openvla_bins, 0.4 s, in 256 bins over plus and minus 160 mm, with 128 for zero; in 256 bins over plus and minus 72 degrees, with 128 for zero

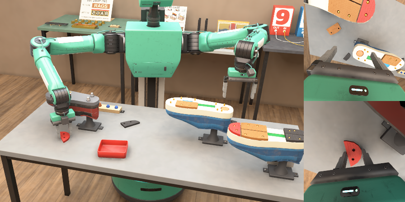R -435 163 1625, -3 89 45, 86 -21 46, 46. L 380 -26 1433, -1 89 46, -100 -5 6, 110. Base. Camera 907, 2 -89 -45

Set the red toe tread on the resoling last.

129 118 122 128 128 128 93 128 128 128 128 128 128 255 128 128 128
